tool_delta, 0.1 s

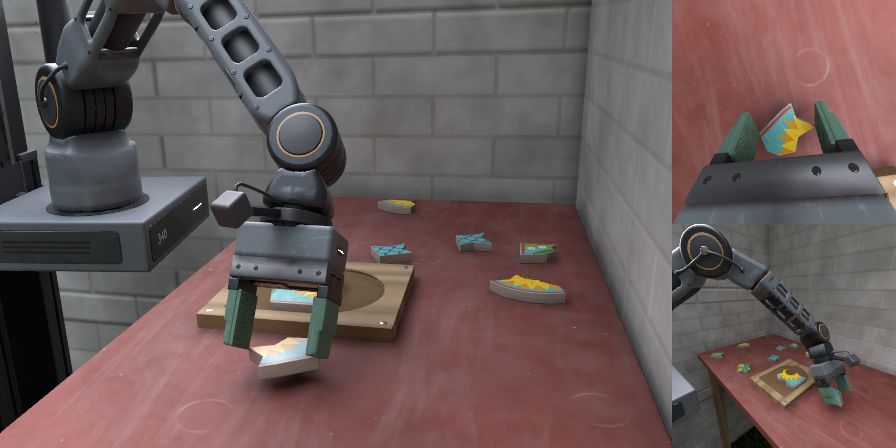R -62 271 541, -16 84 -51, -95 1 32, 69. Camera 1176, -1 29 96, 100 3 0

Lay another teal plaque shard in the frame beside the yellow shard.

R504500479506502492490
